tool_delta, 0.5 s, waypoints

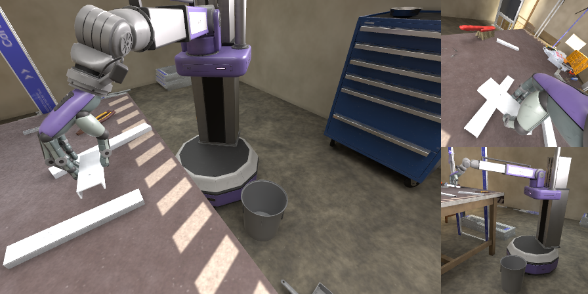R -255 241 279, 9 99 -13, -80 -1 -60, 31, tips 16 22 122, 20 68 123, 4 67 123, -12 65 120, -28 64 108. Camera 1136, -3 60 80, 100 5 0

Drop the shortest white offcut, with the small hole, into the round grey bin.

R492310501518490450486t499523493i500487497m500494498r500495498l500500500
